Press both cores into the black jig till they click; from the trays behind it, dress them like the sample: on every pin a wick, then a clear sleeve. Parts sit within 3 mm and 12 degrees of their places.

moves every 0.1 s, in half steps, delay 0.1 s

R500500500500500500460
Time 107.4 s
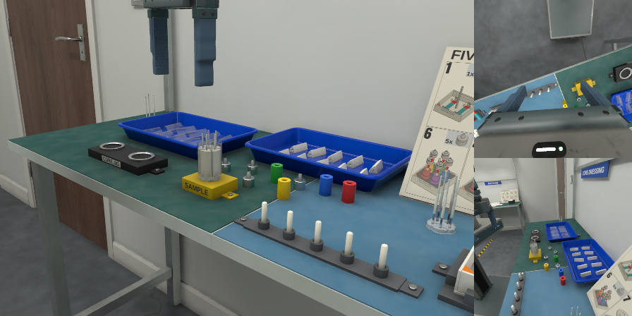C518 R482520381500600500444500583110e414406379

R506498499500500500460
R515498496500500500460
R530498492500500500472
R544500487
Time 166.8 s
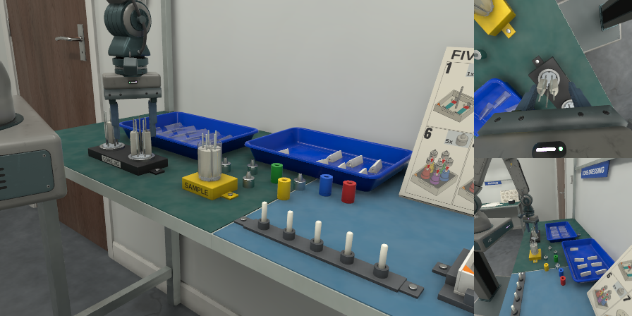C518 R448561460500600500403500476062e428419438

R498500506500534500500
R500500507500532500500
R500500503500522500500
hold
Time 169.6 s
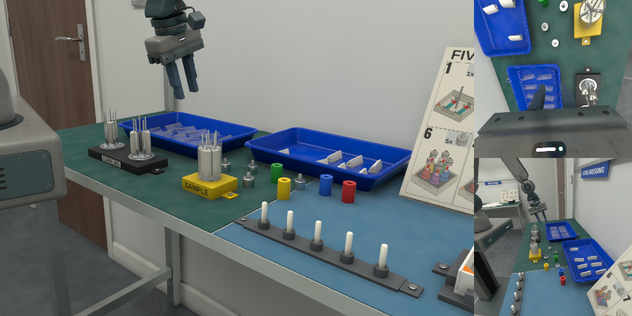C518 R481540468523595522451531418030e433411419

R620522525498412449500
R619528527494414446500
R617540526491416444500e573554538
R614552523488420442500e567566554
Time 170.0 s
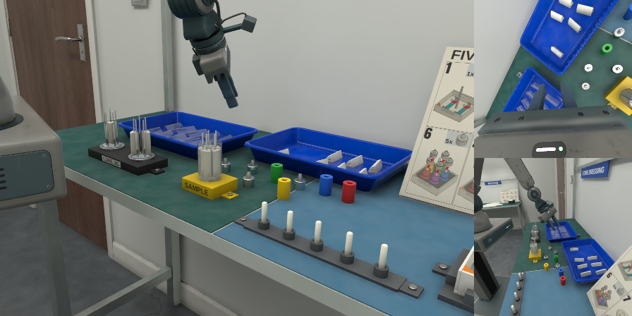C518 R505545472538585537519532407030e448420423

R599562520487430443500e557574571
R580568519485442449500e545580577
R558568512487456461500e533578573
R537566507491470471500e526572563
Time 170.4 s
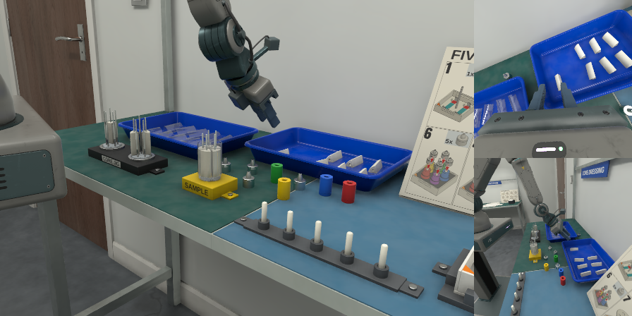C518 R524560476547574548566506425030e459435436

R518552503496484482500e512556551
R504536501497492490500e502538538
R500518500
hold
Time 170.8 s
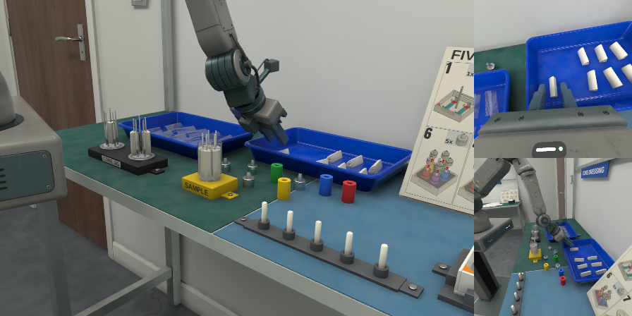C518 R525567476549572549571500429030e461444444

hold
hold
hold
R500510500
R500522500500498500500e500522520
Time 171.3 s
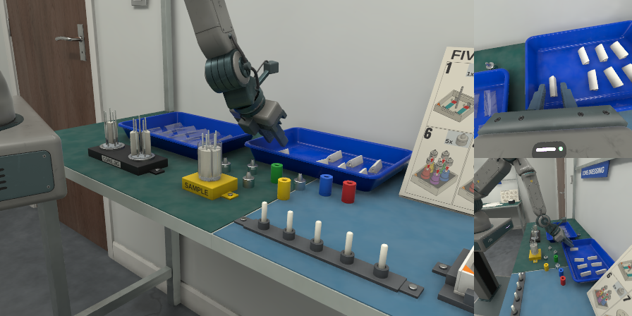C518 R525567476549572549570500429030e461444444

R499532502e498534530
R499534502500498500492e502534528
R500530500e506528519
R501522498e505518511
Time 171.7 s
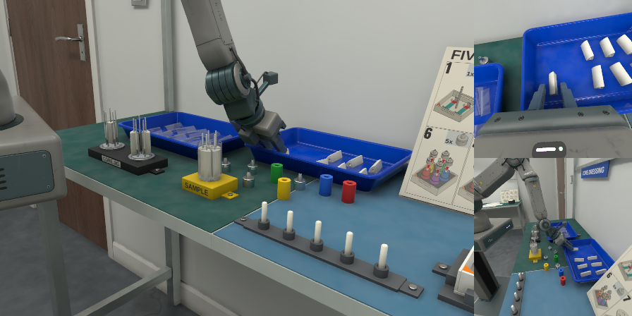C518 R525573476548572550571500430030e461451449

R500514500e504514505
R500506500e502506501
R500504500e502504501
Re502502501
hold
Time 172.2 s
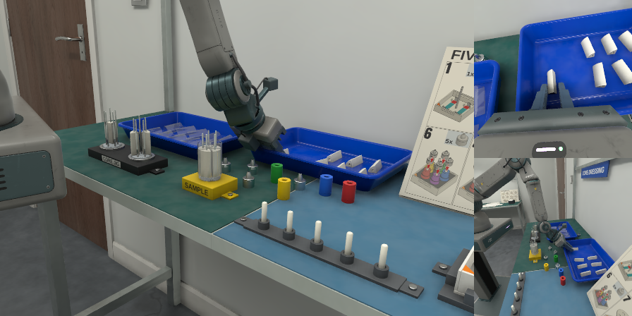C518 R525575476549572550571500430022e462452450

hold
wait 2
R500502500500500500488
R500500500
hold
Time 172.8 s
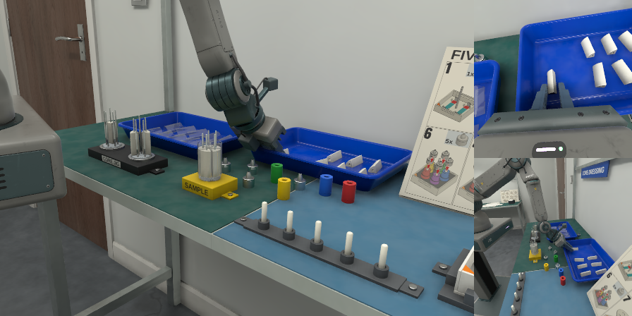C518 R525575476549572550571500430016e462452450

hold
hold
hold
hold
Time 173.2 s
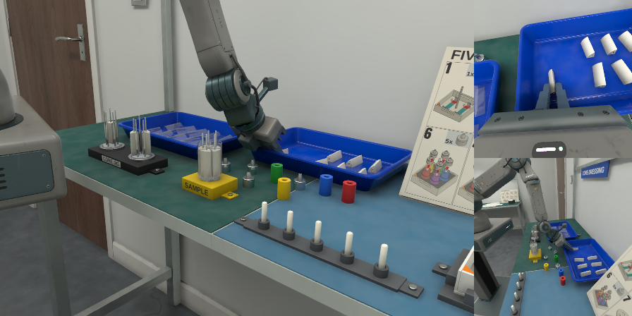C518 R525575476549572550571500430011e462452450

hold
R500492500
R497480500502500501500
R493460500505500506500
R486442499512500511500
R464424499522498524500
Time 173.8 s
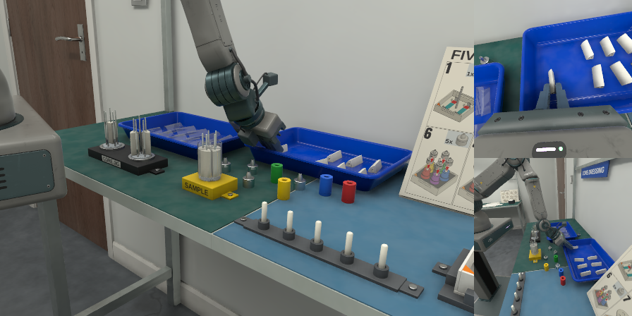C518 R524568476546571553571506430011e461445445

R441414499533496536500
R415412498540494551500
R394418497540494564500
R377430500534494576500
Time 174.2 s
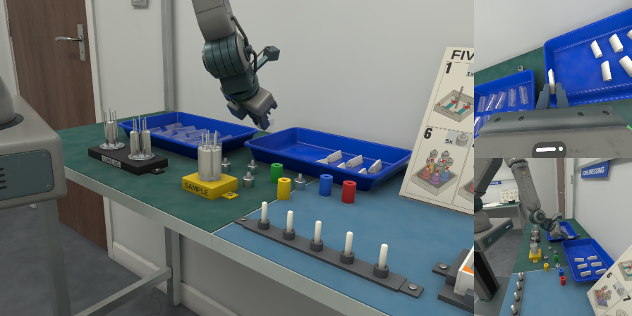C518 R511553476526567569567539437011e463431423

R367440500525494582500
R362450499510496586500
R361458501494498587500
R364466500481500585500
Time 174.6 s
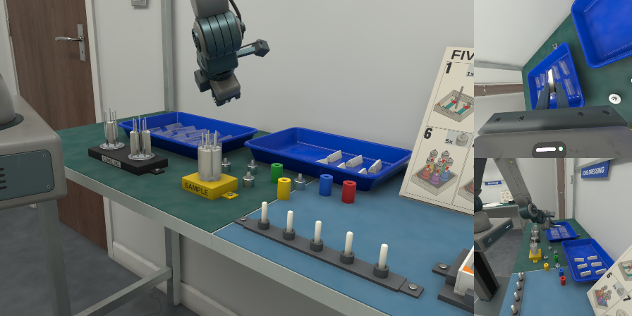C518 R480540477484561578527578444011e459424414

R368472501469500581500
R377478503456502574500
R385484506446504567500
R392490506438506559500
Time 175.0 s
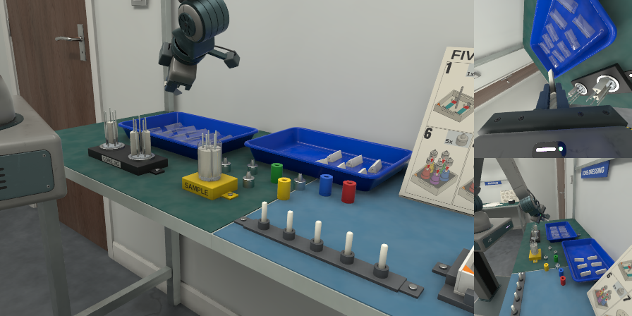C518 R458536477456563564490568427011e451420418

R402496506432506550500
R416502506432508540500
R428506507435510532500
R449510505446508523500
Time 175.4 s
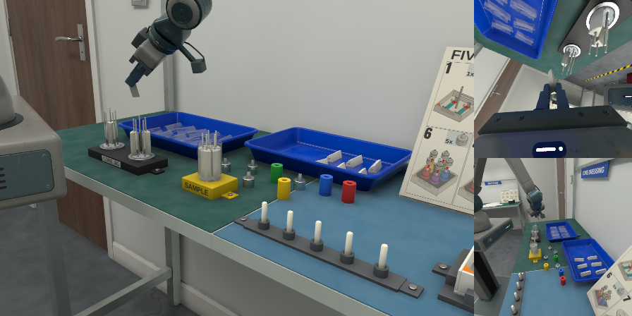C518 R439535479437568537470522407011e444419428

R465514504458506514500
R483514503474504508500
R492510501488502503500
R498504499496502502500
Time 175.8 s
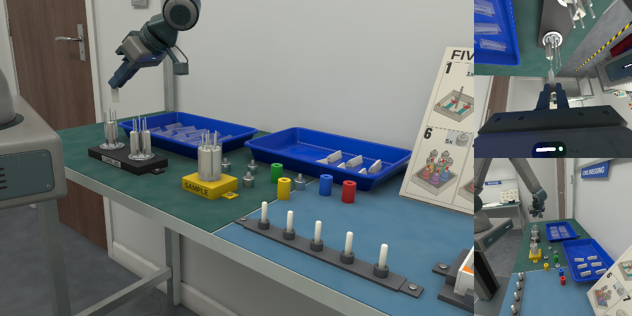C518 R433538480431569522465495407011e442422433

hold
R500500500
hold
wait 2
R500504500497496500500
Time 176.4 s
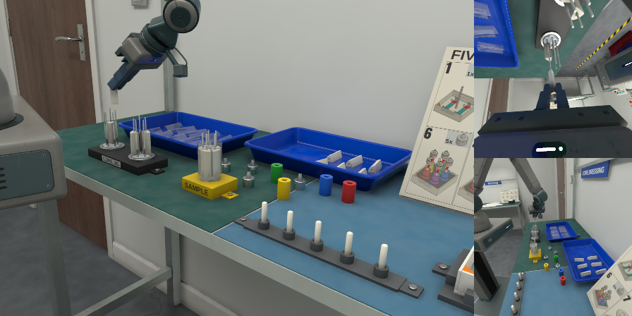C518 R433538480431569522464494407011e442422434

R500510500496492499500
R500514500496492499500
R500514500497494500500
R500514500
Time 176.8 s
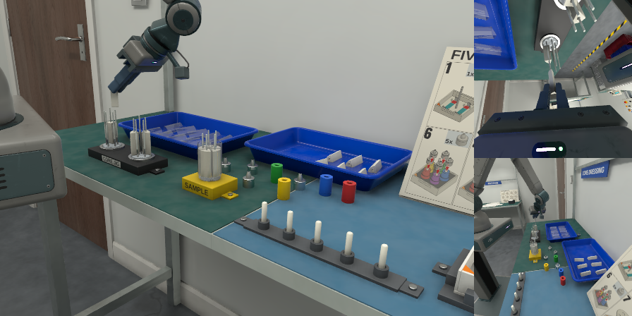C518 R433540480430570517469491405011e443424436

R500514500
R500516500
R501518498
R500528500
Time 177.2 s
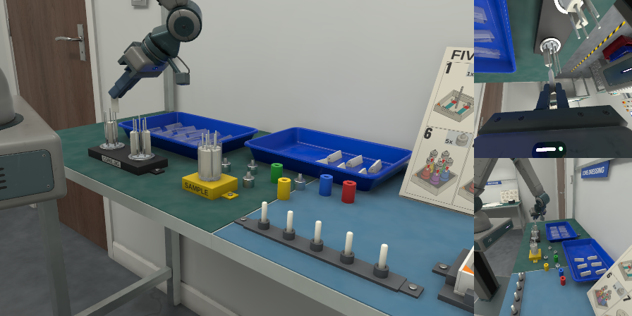C518 R433544480430569516469491405011e445426438

R500538500
R500532500
R500518500
R500506500
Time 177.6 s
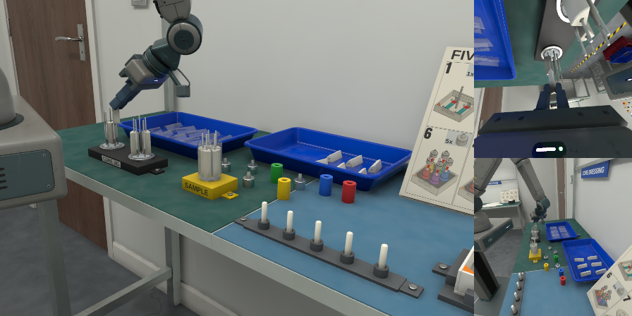C518 R433549480430569516469491405011e448430441

hold
hold
R502504501498500499503
hold
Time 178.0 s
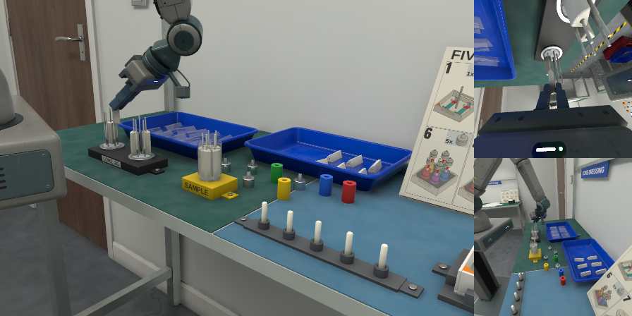C518 R433549480429569516469491405014e448430441

hold
hold
R500498497501500498509
hold
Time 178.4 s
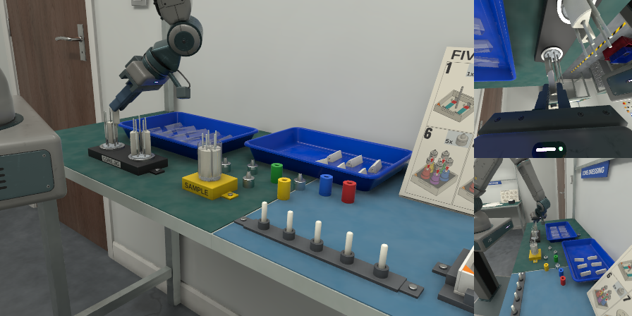C518 R433550480430570516469491405023e448430441

R500500500500500500500
hold
R502494501
R500480500
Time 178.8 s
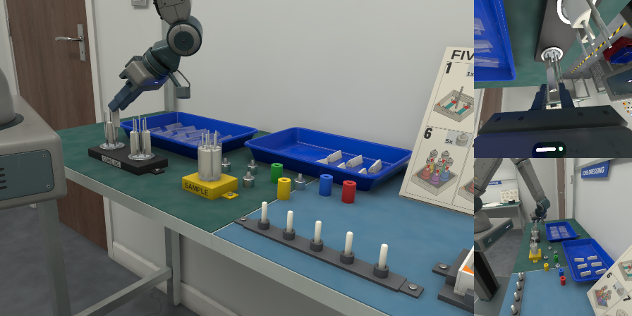C518 R433549480430570516469491405023e448430441

R506470499504500498500
R514466498511498495500
R537472497521498491500
R563480499532496486500
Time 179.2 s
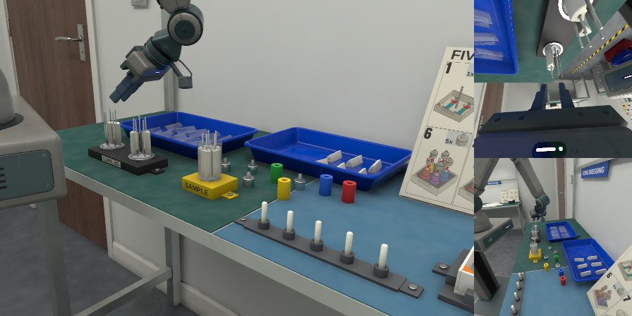C518 R436543480432571521470499405023e446426436

R593488498542496479507
R617492496548496471500
R632496494550494462500
R640498495546494457500
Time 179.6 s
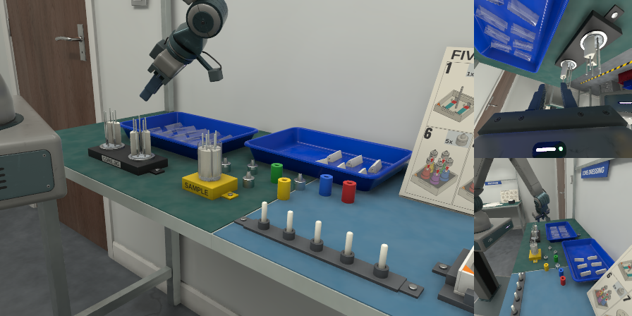C518 R458541479446573541477535409030e453424426

R641504496542494452500
R640508495539494447500
R637510495534492443500
R638510496526492440500
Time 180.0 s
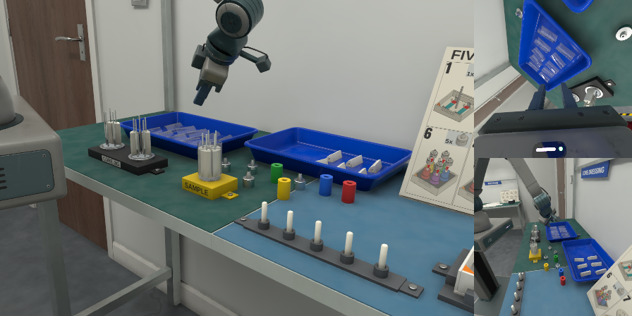C518 R487543477470575559501562422030e461426418

R638514496520490438500
R638518496515490435500
R638522496508488431500
R637524495500488431500
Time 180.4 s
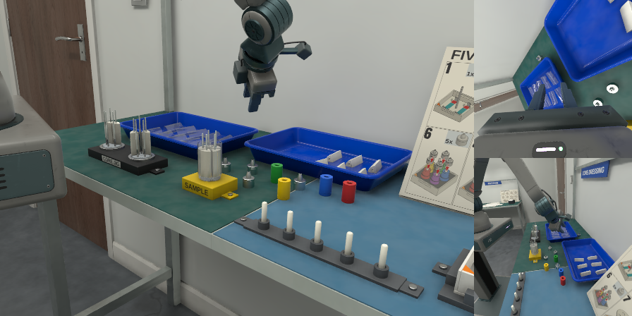C518 R516546476500575566536562430030e469432413

R634530496495486432500
R630536498489486433500
R620542498484486437500
R603544498479486443500
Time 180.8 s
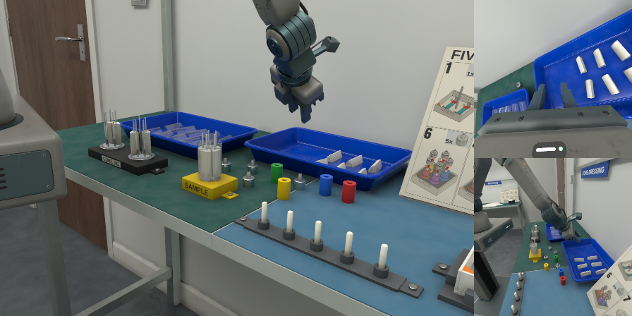C518 R542553474528574562566532432030e478441410

R583550498480488453500e526552529
R560554499480490463500
R538550503484492474500
R518538503492496484500
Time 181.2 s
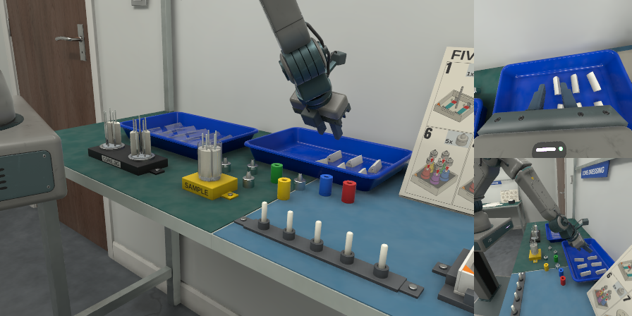C518 R556563473543572554576504435030e482451417

R506526502496498492500
hold
hold
hold
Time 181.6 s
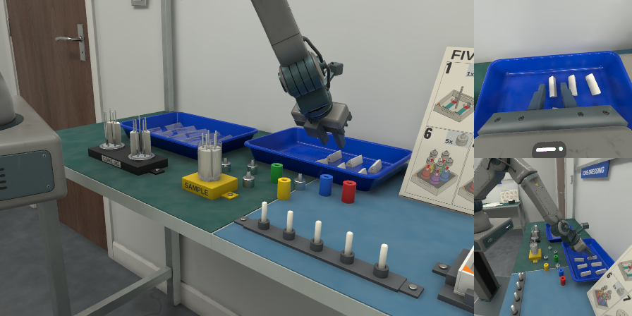C518 R557566474545572553577500436030e482454421

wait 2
R499510502
R497522500
R496532502500498500500
R499534502500498500492
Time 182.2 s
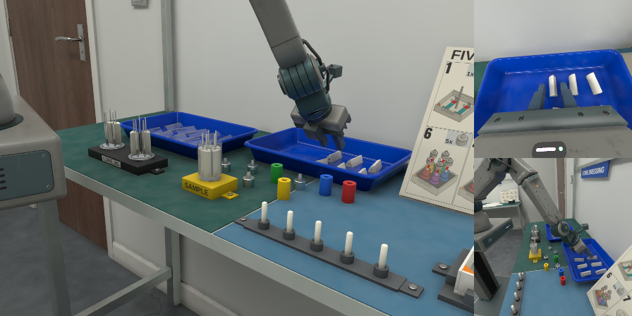C518 R556570474544572554577500436030e483456423

R499530502
R500522500
R500514500
hold
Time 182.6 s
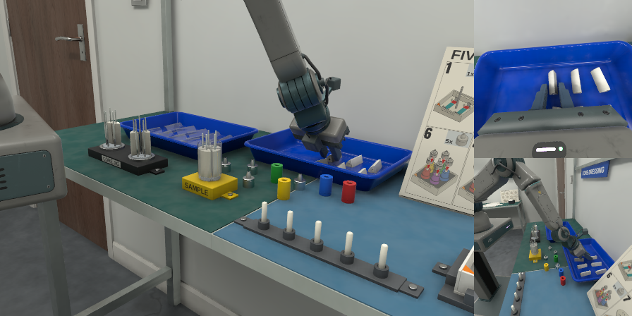C518 R556575474544572554577500437022e484460424

R500502500
hold
hold
R500500500500500500488
R500498500
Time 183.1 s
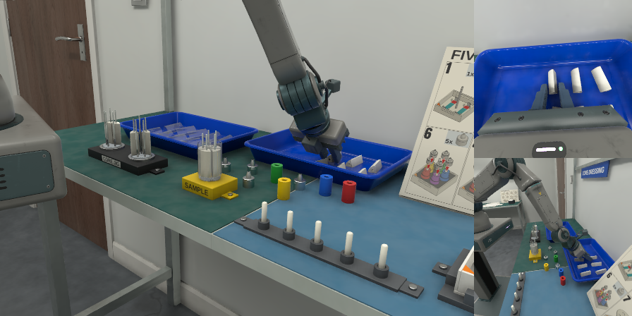C518 R556575474544572554577500437022e484460424

hold
hold
hold
hold
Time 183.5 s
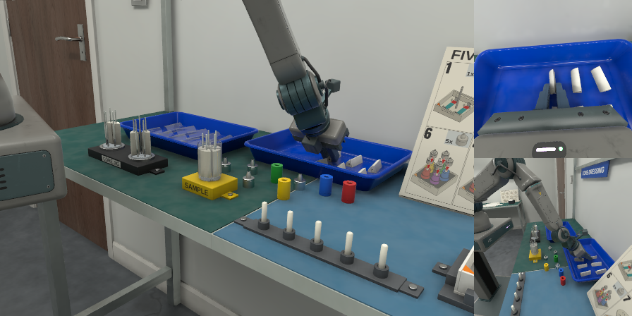C518 R556575474544572554577500437012e484460424

R500500500500500500497
hold
hold
R500492500
R498480499
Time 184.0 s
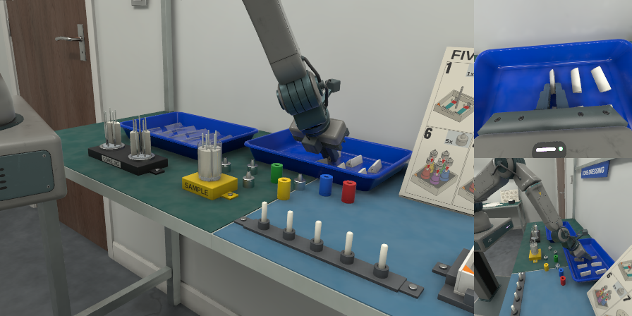C518 R556575474544572554577500437010e484460424

R491460499496502502500
R480442498490504503503e473442490
R458422497483506503500e451416496
R444422496478508504500e442412498
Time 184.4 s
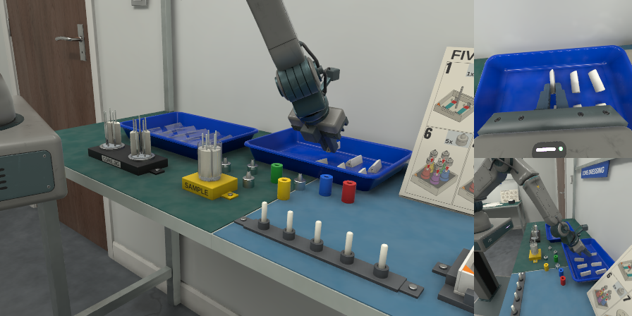C518 R553566474544575550576498435013e478449423

R460452498485506504497
hold
hold
hold
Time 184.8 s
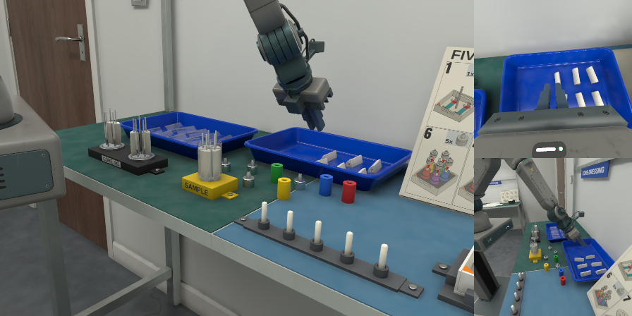C518 R547558473544579542574494433010e474442422

hold
hold
hold
hold
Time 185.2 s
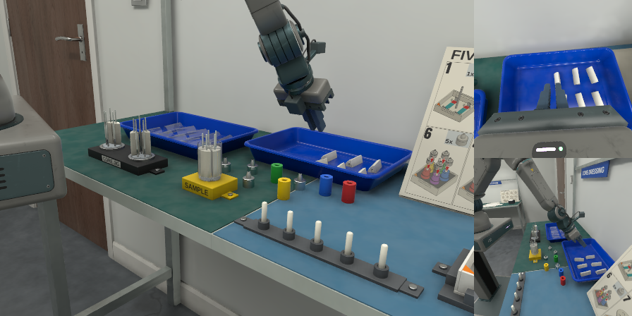C518 R547558473544579542574494433010e474442422

hold
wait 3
R509502501506498499520
R520506502512496497500
R530524502518496496500
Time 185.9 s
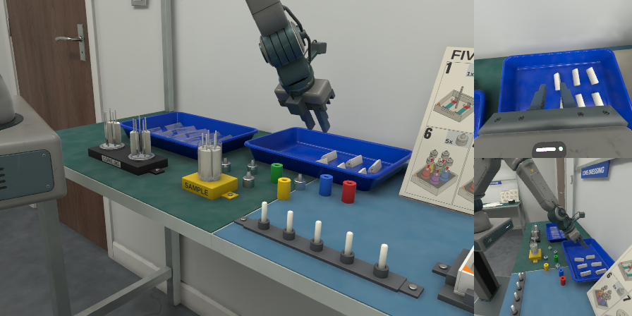C518 R549558474545577545575496434030e475443422

R533540502518496496500
R523542502
R512532501506498499500
hold
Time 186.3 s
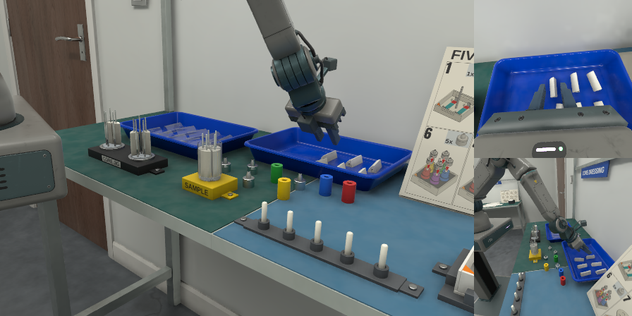C518 R553566474545572553576500435030e480452423

R500504500
hold
hold
hold
R500512497500502500500
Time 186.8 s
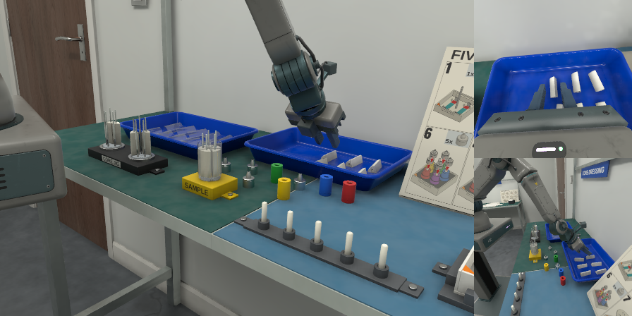C518 R554566474545572553576500435030e481452423

R498522499
R498532499
R499534502500500500492
R500530500
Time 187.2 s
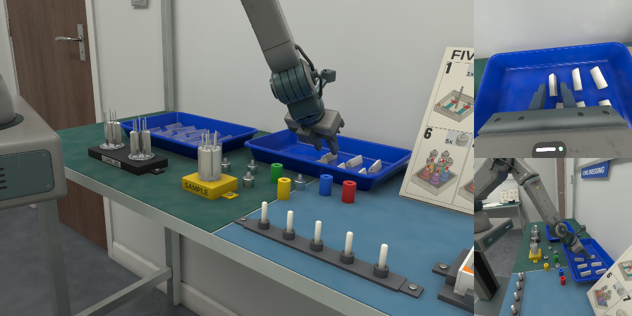C518 R553572474545572553576500435027e482456426

R500524500
R500514500
R500508500
hold
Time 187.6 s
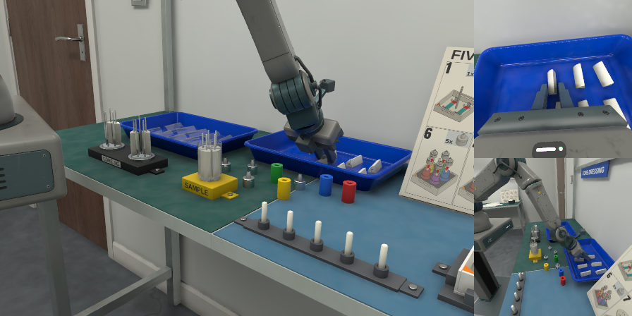C518 R553575474545572553576500435022e482459427

hold
R500502500500500500489
R500500500
hold
hold
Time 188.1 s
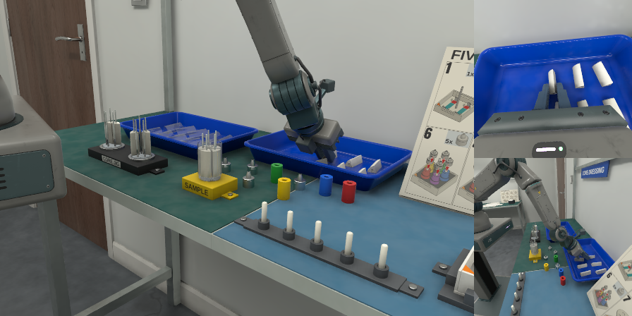C518 R553575474545572553576500435013e482459427

R500500500500500500497
hold
hold
hold
R500492500
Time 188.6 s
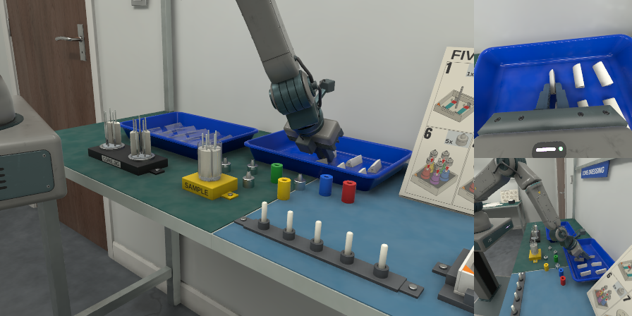C518 R553575474545572553576500435011e482459427

R499482502
R493460500497502500500
R481442499492504501500
R460422498483506503500
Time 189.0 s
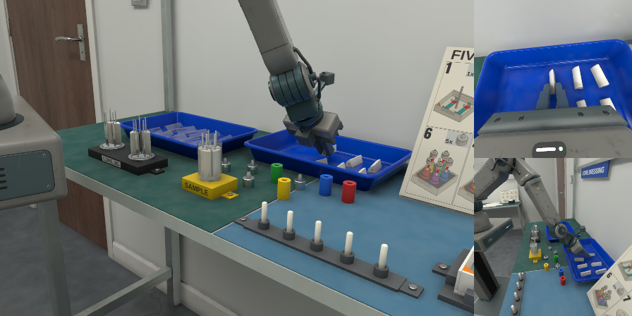C518 R552568474546573550575499434011e479452427

R435416495474510506500
R411416490464512509500
R391422488456514513500
R377432485453514518500e438424463
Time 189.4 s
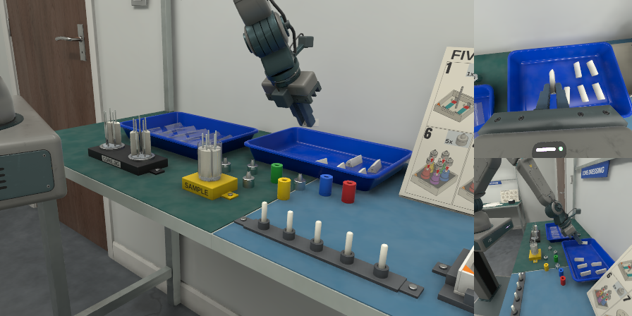C518 R535551472544585529570487429011e463432426

R368442484449514522500e448444472
R363454485446512530500e461466489
R362460486443510535500
R362468486445508539500
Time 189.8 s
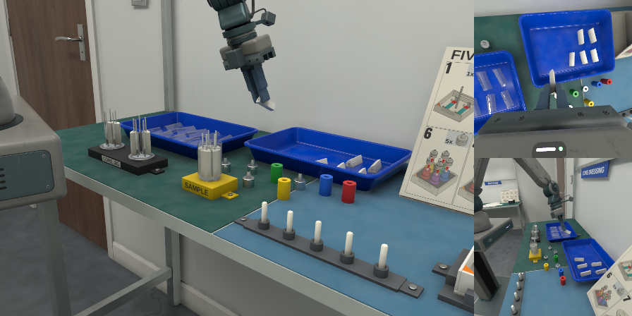C518 R508541470528596492567474430011e454424423

R360472485447508543500
R359478484450506548500
R360482485455506552500
R365488486461504553500
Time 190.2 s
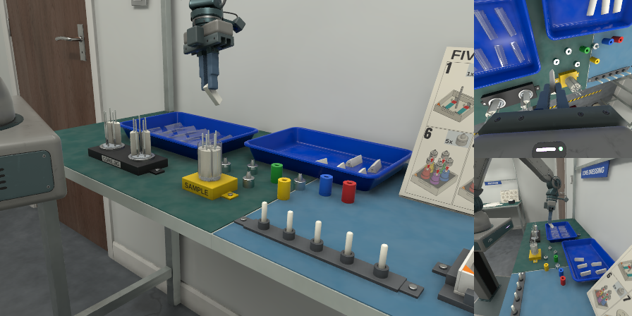C518 R480536467497591459572474436011e454426429

R372492486467502553500
R386498487476500550500
R405504488483500544500
R431512490489502536500
